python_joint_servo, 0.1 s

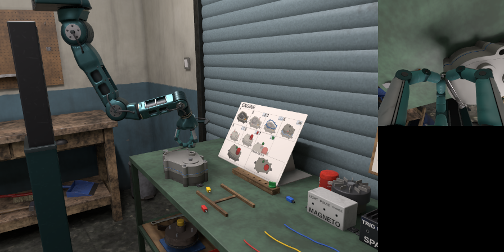R joints 26 16 87 36 -84 121, 487 -125 94, -1 3 -100, -81 -59 -1, 9, tips 0 -10 135, 17 10 136, -7 4 137. Torso joints 833. Base. Camera -109 -1333 520, 44 87 -24, 89 -46 -5
arm.servo_j([0.460, 0.284, 1.511, 0.631, -1.468, 2.107])
arm.gripper.move(0.009)
arm.move_thumb(0.000, -0.010, 0.135)
arm.move_index(0.017, 0.010, 0.136)
arm.move_middle(-0.007, 0.004, 0.137)
torso.move(0.833)
base.move(0.000, 0.000, 0.000)

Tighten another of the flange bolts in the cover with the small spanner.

arm.servo_j([0.497, 0.277, 1.519, 0.598, -1.411, 2.192])
arm.gripper.move(0.000)
arm.move_thumb(0.001, 0.000, 0.128)
arm.move_index(-0.002, -0.002, 0.119)
arm.move_middle(0.011, -0.004, 0.119)
